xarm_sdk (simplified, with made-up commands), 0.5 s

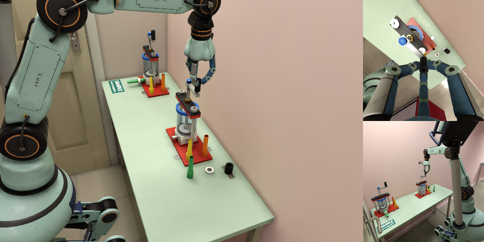R 501 1 327, 4 6 -100, 27 -96 -5, 14, tips 0 -15 146, 14 8 147, -11 7 146. Base. Camera 158 -691 741, 31 73 -60, 93 -36 3
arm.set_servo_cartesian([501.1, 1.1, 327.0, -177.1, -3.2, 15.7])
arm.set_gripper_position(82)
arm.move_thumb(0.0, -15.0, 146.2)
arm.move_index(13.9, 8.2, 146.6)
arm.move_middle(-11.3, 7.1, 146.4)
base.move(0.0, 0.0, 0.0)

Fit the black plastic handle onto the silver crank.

arm.set_servo_cartesian([501.3, 2.3, 315.3, -177.1, -3.2, 15.7])
arm.set_gripper_position(2)
arm.move_thumb(0.0, -7.8, 143.1)
arm.move_index(0.9, 1.7, 139.6)
arm.move_middle(0.1, 2.9, 141.0)
